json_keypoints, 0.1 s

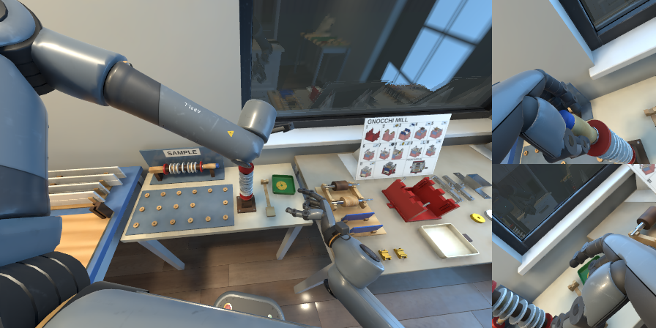R 433 -115 228, 43 84 -33, 86 -49 -13, 50, tips 16 1 123, 28 91 125, 6 44 74, -13 40 66. L 529 69 331, 1 -2 -100, -86 -51 0, 34, tips 17 -22 124, 26 -72 124, 6 -72 125, -13 -40 67. Head 8 47. Camera 129 11 716, 67 10 -73, 15 -99 0
{"right": {"points": [380.9, -215.4, 268.6, 402.5, -97.6, 232.9, 462.7, -132.1, 224.1], "thumb": [16.3, 1.0, 123.4], "index": [27.6, 91.2, 125.4], "middle": [5.6, 43.5, 74.5], "ring": [-13.1, 39.8, 66.2]}, "left": {"points": [527.9, 70.9, 451.4, 505.7, 55.1, 331.4, 552.0, 82.3, 331.3], "thumb": [16.7, -21.5, 123.7], "index": [25.8, -71.9, 124.3], "middle": [5.6, -71.5, 124.6], "ring": [-13.1, -40.3, 66.7]}, "head": [0.148, 0.822]}

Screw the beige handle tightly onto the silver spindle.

{"right": {"points": [380.9, -215.3, 268.4, 402.4, -97.5, 232.7, 462.7, -132.0, 223.7], "thumb": [16.5, 1.2, 123.4], "index": [27.6, 90.7, 125.3], "middle": [5.6, 43.6, 74.4], "ring": [-13.1, 39.8, 66.3]}, "left": {"points": [527.9, 69.7, 451.3, 514.4, 46.3, 331.3, 543.1, 91.7, 331.3], "thumb": [16.6, -21.6, 123.7], "index": [25.6, -71.9, 124.3], "middle": [5.6, -71.6, 124.5], "ring": [-13.3, -40.6, 65.9]}}
